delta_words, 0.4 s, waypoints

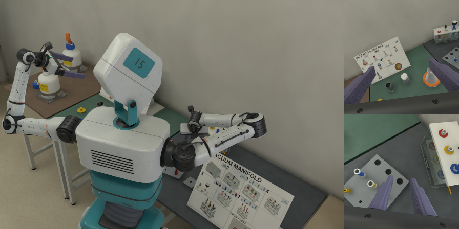R 117 1255 1516, -4 86 51, 100 0 9, 40. L -441 910 1622, 65 51 57, 55 20 -81, 128. Base. Camera 1416, 1 59 81, 100 -2 0

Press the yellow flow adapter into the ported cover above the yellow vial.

R left 121 down 58 near 54 ccw 9 L right 0 B500500500
